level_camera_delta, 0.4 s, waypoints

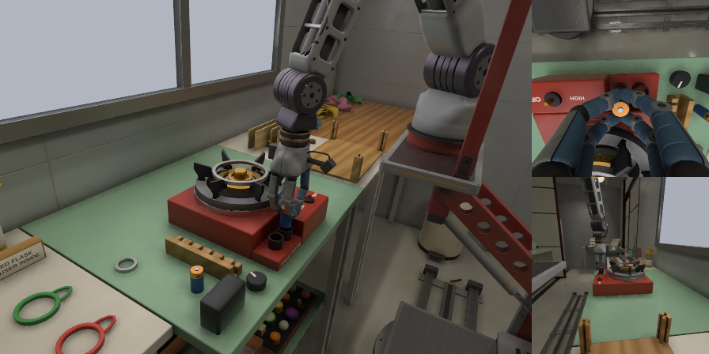R 71 379 647, 0 100 0, -52 0 -85, 0, tips 19 -4 147, 18 7 147, -18 6 147, -18 -6 147. Base. Camera 486, 3 43 90, 100 -6 0

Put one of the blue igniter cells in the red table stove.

R502505501501500502500t500509496i500486493m500486493r500514493 B500500500
